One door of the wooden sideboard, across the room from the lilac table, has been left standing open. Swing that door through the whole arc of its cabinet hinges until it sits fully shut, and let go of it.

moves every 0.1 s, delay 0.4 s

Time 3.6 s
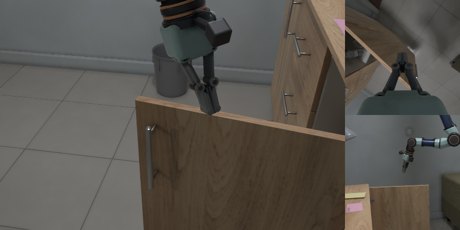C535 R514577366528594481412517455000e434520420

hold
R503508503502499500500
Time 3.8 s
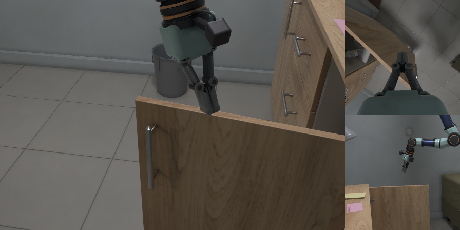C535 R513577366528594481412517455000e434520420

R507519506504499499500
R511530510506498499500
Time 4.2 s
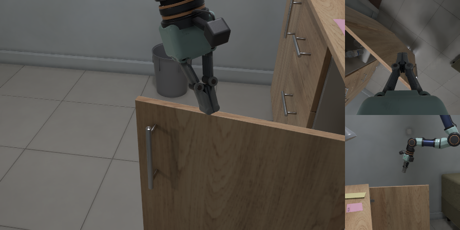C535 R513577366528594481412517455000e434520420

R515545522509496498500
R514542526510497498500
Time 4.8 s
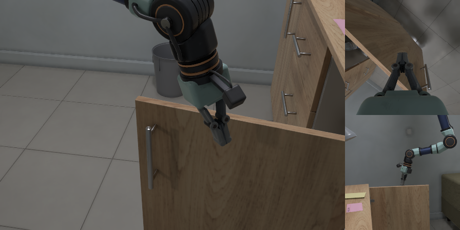C535 R522602376531595499416527453000e439523414

R513502534501500499500
R518500540501501499500
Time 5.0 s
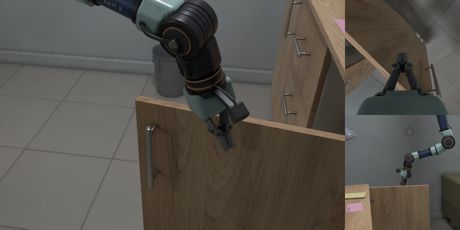C535 R524608382532595505417530453000e441524411

R521499539501501498500
R525499539
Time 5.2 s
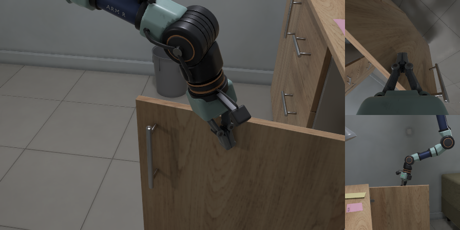C535 R526611388533594508418533453000e441525407

R528499539502500498500
R532499536502500498500
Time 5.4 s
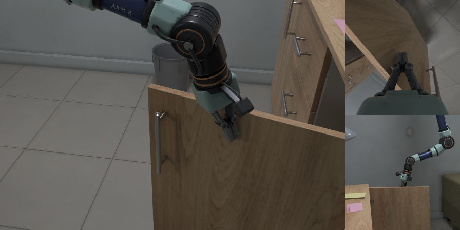C535 R530611397533594507418533454000e441525403

R534500533501500498500
R537499529501500498500
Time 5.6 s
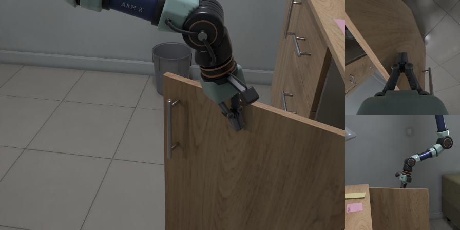C535 R533611403534594507418534454000e442525400

R537499526502500498500
R540499523502500497500
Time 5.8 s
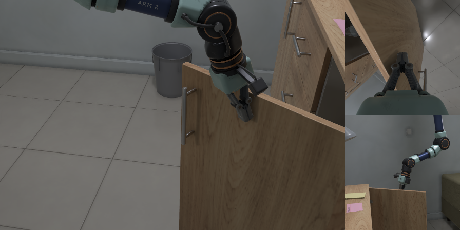C535 R541611413536593508418535455000e451527397

R541499520501499497500
R540498516501499497500
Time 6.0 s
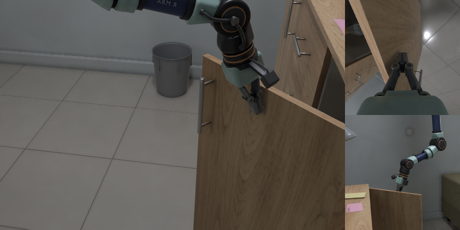C535 R549611420537592508419537455000e459528398

R537499512
R533499508500500498500
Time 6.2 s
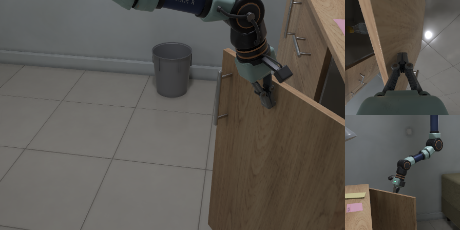C535 R555611424538592508419538455000e463528399

R530499505500500498500
R525500503501500498500
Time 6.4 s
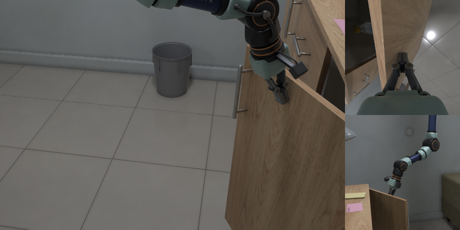C535 R564611428540591509420540455000e471528401

R522499501
R518499500500500499500
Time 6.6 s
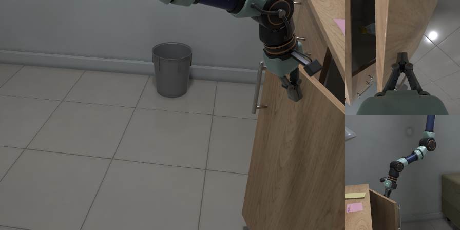C535 R572611431542590510421541455000e479527404

R518499501500499498500
R515500500
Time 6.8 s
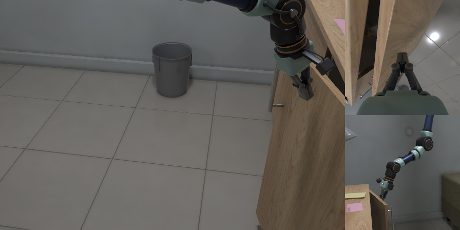C535 R579611432543590510422543455000e489524407

R512500499
R509500499
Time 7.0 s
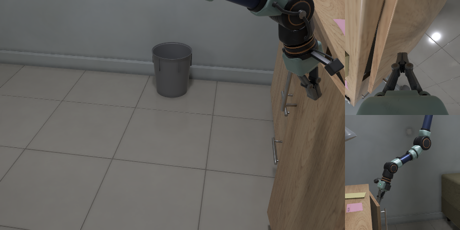C535 R583611432544589510422544456000e491524407

R505500500
R502500500500500499500
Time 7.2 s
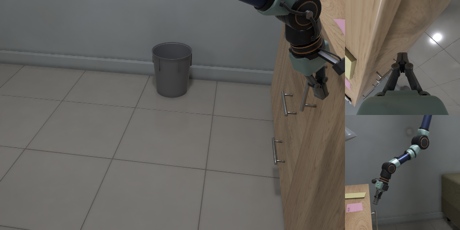C535 R586611432545589511423545455000e495522408

hold
hold
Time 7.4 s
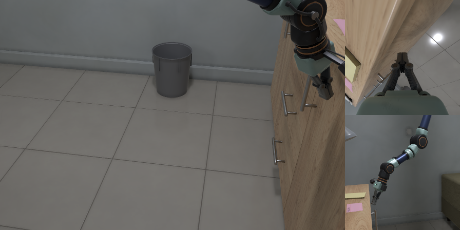C535 R589611432545589511423545455000e498521409

R486498502500500502540
R472496505499500504540
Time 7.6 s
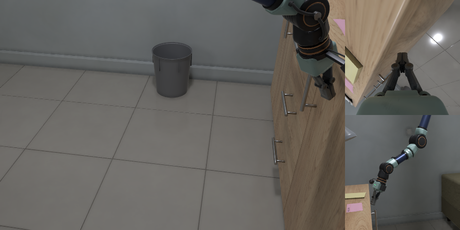C535 R590611432545589511423545455000e500520409

R459492506499500505540
R456485508499500505540
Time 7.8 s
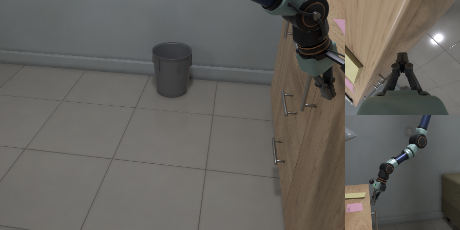C535 R590611432546588511423546455000e500520409

R453479508499500505540
R457476507499500505540
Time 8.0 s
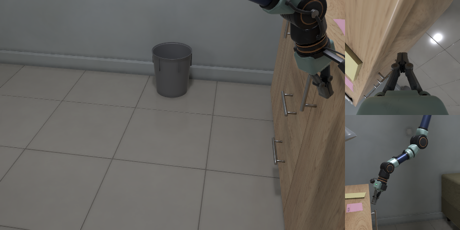C535 R584610433543590510422543455005e493523408

R464476506499500505540
R470479505500500504537
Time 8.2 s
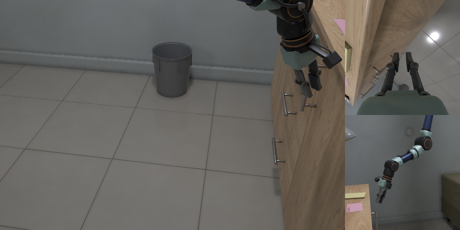C535 R574606434540591509420540454031e483526406

R480485504500500503500
R488491502
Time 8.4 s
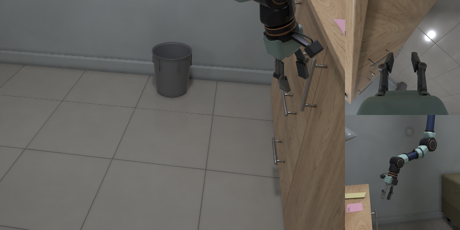C535 R565601436537592509419537454059e475527403

R495496501
hold
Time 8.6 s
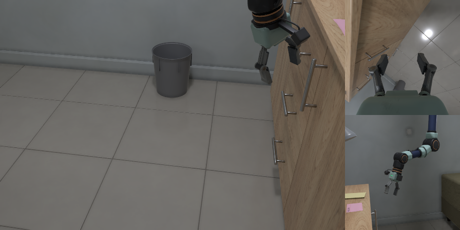C535 R558596437535593508418535454087e469528401

hold
hold
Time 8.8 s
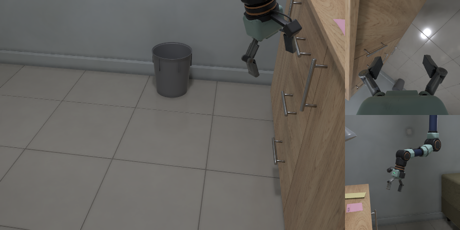C535 R555594437534594508418534454096e467528400

hold
hold
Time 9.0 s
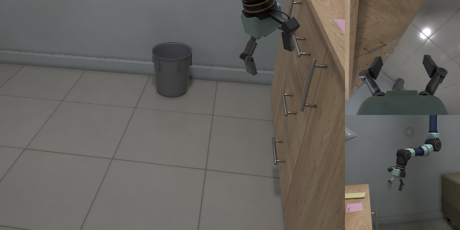C535 R555594437534594508418533454096e467528400

hold
hold
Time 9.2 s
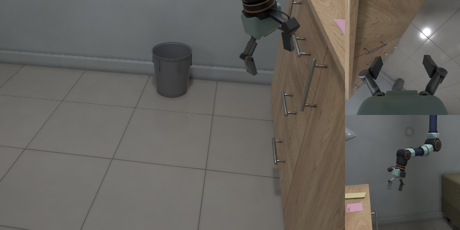C535 R555594437533594508418533454096e467528400

hold
hold
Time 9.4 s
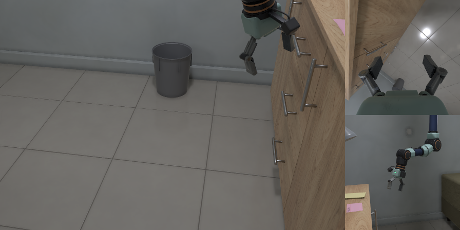C535 R555594437533594508418533454096e467528400

hold
hold
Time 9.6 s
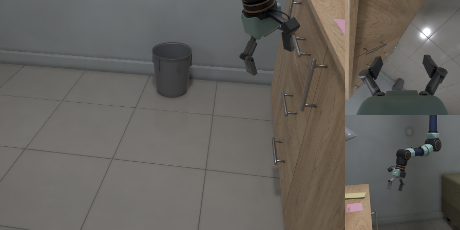C535 R555594437533594508418533454096e467528400

hold
hold
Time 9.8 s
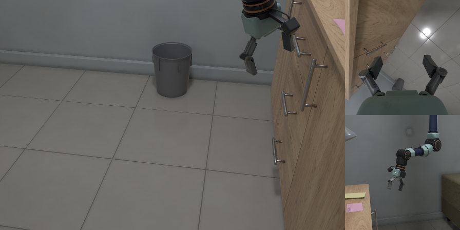C535 R555594437533594508418533454096e467528400

done
